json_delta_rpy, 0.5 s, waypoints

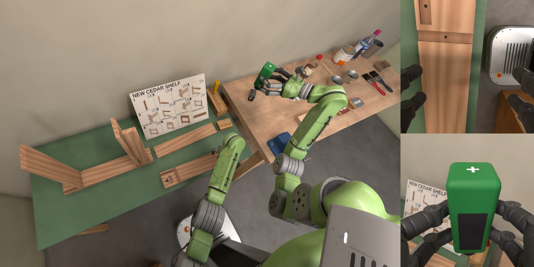R 555 -368 488, 86 38 -33, 42 -91 3, 34, tips 19 -21 144, 18 29 147, -18 28 147, -18 -22 143. L 393 -165 91, -1 0 -100, -100 2 1, 101, tips 18 59 147, 18 -59 147, -18 -58 147, -18 58 146. Base. Camera 235 166 1035, 34 -29 -90, -46 -88 11

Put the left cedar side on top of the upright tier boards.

{"right": {"position": {"x": -0.5, "y": 1.8, "z": 1.4}, "rotation": {"roll": 0.0, "pitch": -0.1, "yaw": 0.0}, "grip": 0.15, "thumb": {"thumb_x": -0.1, "thumb_y": 38.7, "thumb_z": -22.9}, "index": {"index_x": -2.0, "index_y": -58.0, "index_z": -38.0}, "middle": {"middle_x": -2.0, "middle_y": -57.0, "middle_z": -36.0}, "ring": {"ring_x": -1.0, "ring_y": 51.0, "ring_z": -40.0}}, "left": {"position": {"x": -0.3, "y": 0.9, "z": 0.4}, "grip": 0.81, "thumb": {"thumb_x": 0.0, "thumb_y": -0.7, "thumb_z": -0.1}, "index": {"index_x": 0.0, "index_y": 0.0, "index_z": 0.2}, "middle": {"middle_x": 0.0, "middle_y": 0.2, "middle_z": 0.0}, "ring": {"ring_x": 0.0, "ring_y": -0.5, "ring_z": -0.1}}, "base": {"forward": 49.8, "left": 102.2, "turn_left": -2.2}}
